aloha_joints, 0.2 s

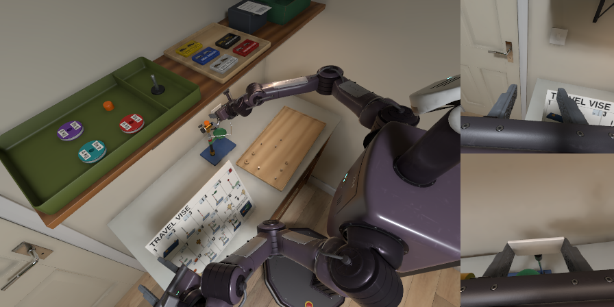R joints 80 43 -89 81 -38 -41 -60, 736 -252 232, 78 -16 -60, -20 -98 -1, 69. L joints 37 -12 45 130 60 -107 76, 479 440 377, 94 -1 -35, -1 -100 0, 60. Torso joints 835. Base. Camera 254 392 988, 32 -49 -81, -87 -49 -5
[0.642, -0.211, 0.784, 2.274, 1.050, -1.875, 1.331, 0.55, 1.403, 0.750, -1.559, 1.410, -0.672, -0.723, -1.051, 0.63, 0.835, 0.000, 0.000, 0.000]

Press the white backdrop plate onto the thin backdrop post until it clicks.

[0.643, -0.211, 0.777, 2.270, 1.050, -1.869, 1.335, 0.55, 1.391, 0.739, -1.566, 1.383, -0.670, -0.699, -1.056, 0.54, 0.834, 0.000, 0.000, 0.000]
